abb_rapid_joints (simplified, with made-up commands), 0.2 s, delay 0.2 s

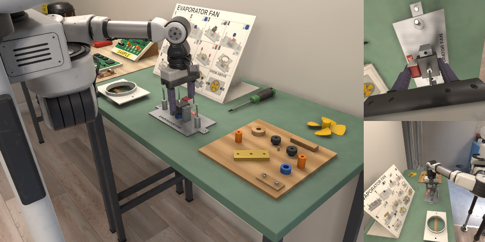R joints -83 100 84 128 79 88 41, 597 112 43, 0 0 -100, -100 -6 0, 59. Torso joints 583. Base. Camera 96 -648 483, 48 73 -48, 82 -57 -6
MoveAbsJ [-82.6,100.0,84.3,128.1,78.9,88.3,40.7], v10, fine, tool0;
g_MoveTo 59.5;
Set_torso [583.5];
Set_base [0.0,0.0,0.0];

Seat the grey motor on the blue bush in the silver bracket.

MoveAbsJ [-82.4,99.4,85.6,128.4,80.1,87.6,40.6], v30, fine, tool0;
g_MoveTo 51.6;
